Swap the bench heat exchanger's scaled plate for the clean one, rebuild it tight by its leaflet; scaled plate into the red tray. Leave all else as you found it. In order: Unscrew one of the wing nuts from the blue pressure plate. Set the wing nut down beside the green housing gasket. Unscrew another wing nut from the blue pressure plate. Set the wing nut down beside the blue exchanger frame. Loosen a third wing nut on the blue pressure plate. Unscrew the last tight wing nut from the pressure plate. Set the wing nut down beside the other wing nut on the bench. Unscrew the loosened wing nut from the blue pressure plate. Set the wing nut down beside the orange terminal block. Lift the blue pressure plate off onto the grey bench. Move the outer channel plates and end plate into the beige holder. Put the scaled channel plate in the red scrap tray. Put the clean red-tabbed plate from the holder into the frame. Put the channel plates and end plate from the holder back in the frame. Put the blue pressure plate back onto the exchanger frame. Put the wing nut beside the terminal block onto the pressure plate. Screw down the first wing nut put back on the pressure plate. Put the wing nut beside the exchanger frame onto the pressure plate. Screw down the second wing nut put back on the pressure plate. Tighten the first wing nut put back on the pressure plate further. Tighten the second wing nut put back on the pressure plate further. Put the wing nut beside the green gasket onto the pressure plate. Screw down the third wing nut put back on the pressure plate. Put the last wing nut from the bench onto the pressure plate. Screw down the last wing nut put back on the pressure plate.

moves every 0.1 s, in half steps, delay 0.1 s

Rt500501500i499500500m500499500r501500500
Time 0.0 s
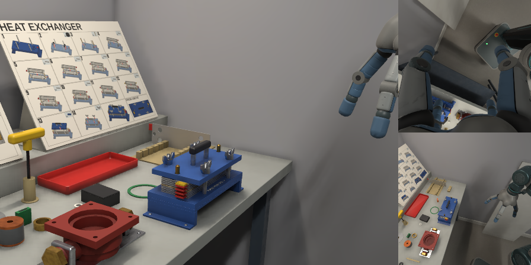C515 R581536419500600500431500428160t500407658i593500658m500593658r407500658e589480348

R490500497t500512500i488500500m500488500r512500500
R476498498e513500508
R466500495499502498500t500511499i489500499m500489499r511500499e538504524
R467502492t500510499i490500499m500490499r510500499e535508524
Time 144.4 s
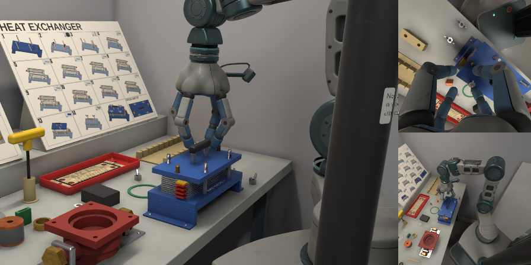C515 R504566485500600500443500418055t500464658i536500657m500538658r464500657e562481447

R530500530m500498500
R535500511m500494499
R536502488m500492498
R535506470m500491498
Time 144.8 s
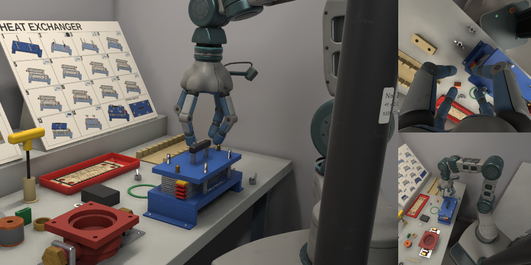C515 R508566491499600500442500418060t500464658i536500657m500543659r464500657e563481448

R523506451m500493498
R500502446m500496499
R475500456m500501500
R462500478m500505501
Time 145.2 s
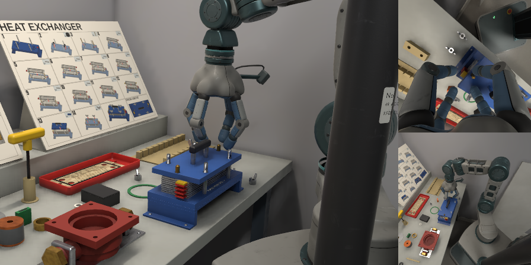C515 R512566484499600500442500419047t500464658i536500657m500530656r464500657e569480444

R457498509m500507502
R464498532m500508502
R482498546m500508502e474508529
R505502551
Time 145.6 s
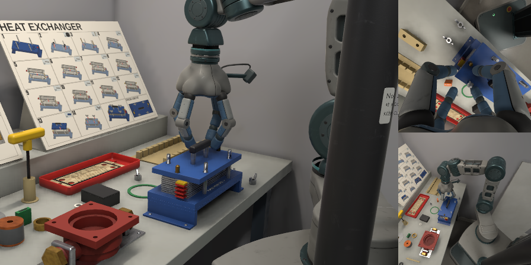C515 R505566484500600500443500418052t500464658i536500657m500535657r464500657e563480446

R526502538
R531500522m500496499
R534502500m500493499
R537504480m500491499
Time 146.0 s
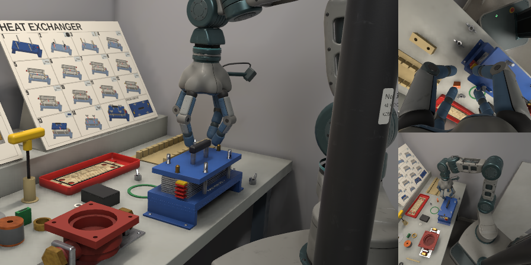C515 R507566491500600500442500418061t500464658i536500657m500544659r464500657e563481449

R531506458m500491498
R513504446m500494499
R486502451
R466500468m500503501
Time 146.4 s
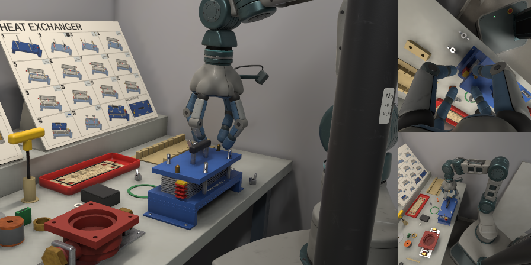C515 R512567485499600500441500419047t500464658i536500657m500530656r464500657e569481445

R458500494m500506502
R459498512m500508502
R475498506m500509503
R490500493m500507502
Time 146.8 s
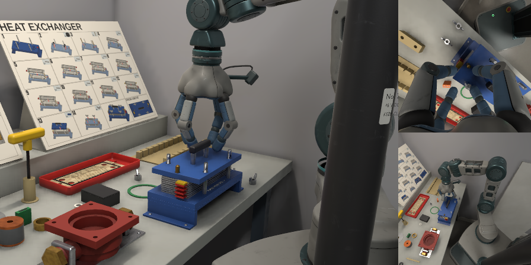C515 R506567482500600500442500418049t500464658i536500657m500532656r464500657e564481446

R502500489
Rm500500499
Rm500498499
R500500500
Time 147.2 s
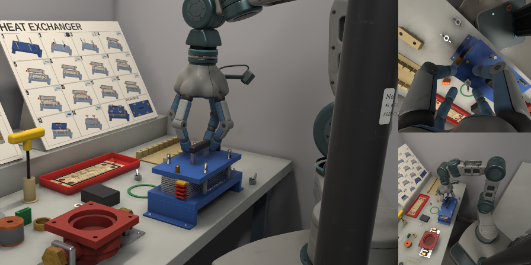C515 R504567481500600500442500418055t500464658i536500657m500538658r464500657e564481446

R499500498499500498500t500506500i496500500m500495500r504500500
R495500494491500494500m500495500
R491500492483500490500t500511500i490500500m500490500r510500500
R491500494481500487500t500506500i490500500m500490500r510500500
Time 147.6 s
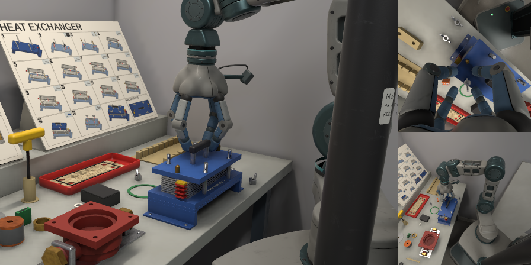C515 R504567480502600498442499418046t500468658i534500657m500534657r466500657e563481447

R492500496481500487500t500510500i488500500m500490500r511500500
Rt500506500i490500500m500490500r510500500
Rt500506500i495500500m500495500r505500500
Rt500504500i496500500m500495500r504500500
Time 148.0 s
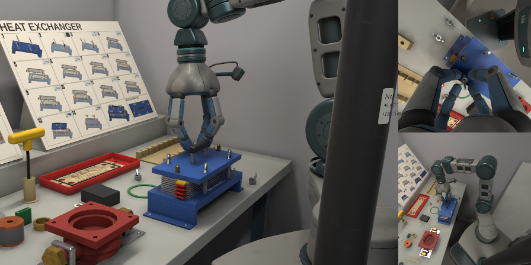C515 R503567479510599486442494419025t500479658i522500657m500523658r478500657e555482452

Rt500504498i496500498m500496498r504500498
Rt500501500i499500500m500499500r501500500
R500500500499506498500i499500500m500499500r501500500
R500500500502542493500r500500501
